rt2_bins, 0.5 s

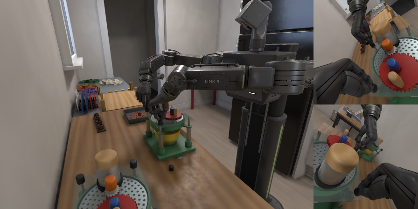R 553 -213 187, 5 6 -100, 67 74 8, 0, tips 13 34 105, 20 42 106, 5 43 105, -8 34 55, -18 33 50. L 581 -49 188, 1 -1 -100, -34 94 -2, 0, tips 13 -31 105, 20 -41 105, 6 -43 105, -8 -34 55, -18 -33 50. Base. Camera 917 503 480, -48 -81 -34, -85 52 -5

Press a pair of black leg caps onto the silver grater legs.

0 129 128 124 128 128 128 255 128 129 127 128 128 128 128 127 128 128 128 126 128 128 125 129 128 124 128 128 128 255 129 124 126 128 129 127 128 128 127 128 128 125 128 128 126 128 128 128
